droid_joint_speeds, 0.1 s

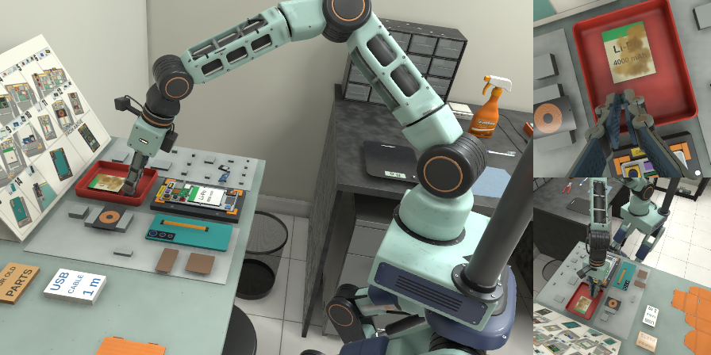R joints 11 49 49 86 -51 46 34, 643 225 853, 32 12 -94, 34 -94 0, 8. Torso joints 254. Base. Camera 52 847 1444, 33 -77 -55, -88 -46 11

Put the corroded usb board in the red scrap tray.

[-0.01, 0.03, -0.01, -0.02, -0.01, -0.01, -0.01, 0.96, 0.000, 0.000, 0.000, 0.00]
